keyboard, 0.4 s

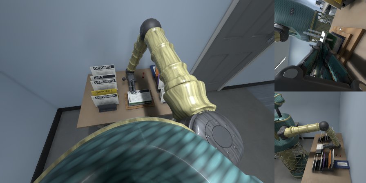R -39 667 494, 15 6 -99, -1 100 6, 4. Base. Head -30 54. Camera 1477, 0 81 59, 100 0 0

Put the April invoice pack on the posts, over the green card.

> f3 x4
